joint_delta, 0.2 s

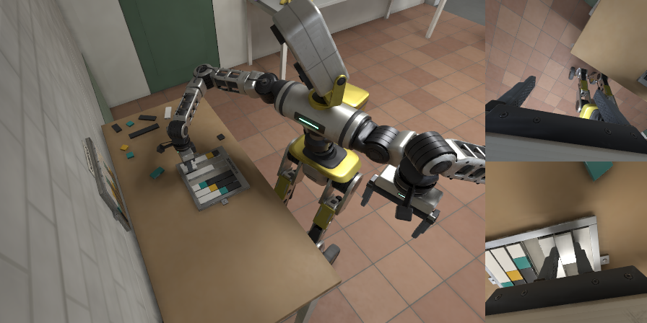R joints 59 79 -70 109 81 -82 49, 376 -382 43, 0 1 -100, -32 -95 -1, 29. L joints 170 67 -132 107 -54 115 -143, 301 349 377, 0 0 -100, 0 -100 0, 110. Torso joints 414. Base. Camera 757 368 975, -44 -48 -75, -69 72 -5

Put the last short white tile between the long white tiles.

R490499495500492513497490
